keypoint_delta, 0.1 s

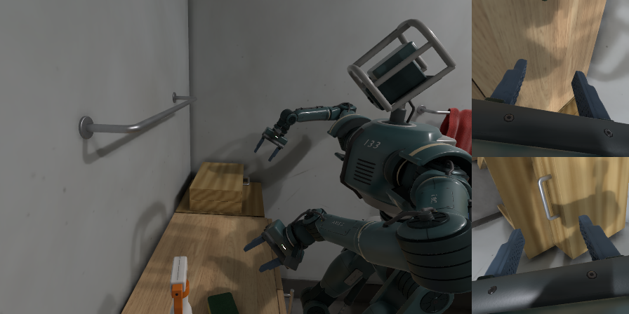R 142 369 1229, -49 87 1, -87 -49 4, 70. L 72 485 630, -66 69 29, -63 -72 28, 58. Base. Camera 585, 1 30 95, 100 -3 0

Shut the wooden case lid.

done
